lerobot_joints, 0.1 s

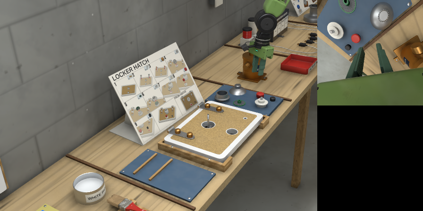R joints 13 31 121 7 22 148, 728 -145 108, 12 2 -99, 22 -98 1, 32. Torso joints 644. Base. Camera 1587 1500 979, -20 -85 -48, -96 27 -7
{"j1.pos": 13.2, "j2.pos": 31.2, "j3.pos": 120.5, "j4.pos": 6.9, "j5.pos": 21.9, "j6.pos": 147.9, "grip.pos": 31, "t1.pos": 644.3, "forward.pos": 0.0, "left.pos": 0.0, "turn_left.pos": 0.0}

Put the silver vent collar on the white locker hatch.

{"j1.pos": 12.5, "j2.pos": 31.2, "j3.pos": 122.1, "j4.pos": 15.6, "j5.pos": 11.5, "j6.pos": 151.1, "grip.pos": 31, "t1.pos": 644.3, "forward.pos": -0.1, "left.pos": -0.1, "turn_left.pos": 0.0}
